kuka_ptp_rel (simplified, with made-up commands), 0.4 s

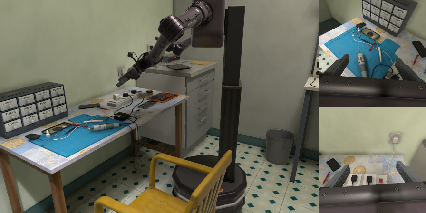R joints 18 62 -64 126 49 -58 -138, 517 -254 319, 88 -19 -44, -21 -98 0, 110. L joints 57 74 -101 123 15 -63 -88, 499 308 265, 78 26 -57, 32 -95 0, 110. Torso joints 825. Base. Camera -82 1595 603, 25 -91 -33, -97 -26 -2

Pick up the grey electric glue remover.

R: PTP_REL {A1 -0.02, A2 0.04, A3 -0.02, A4 0.04, A5 0.07, A6 0.02, A7 -0.03}
L: PTP_REL {A1 -4.51, A2 -8.46, A3 1.01, A4 -14.26, A5 -0.83, A6 1.10, A7 6.88}
L: GRIP(55.9)
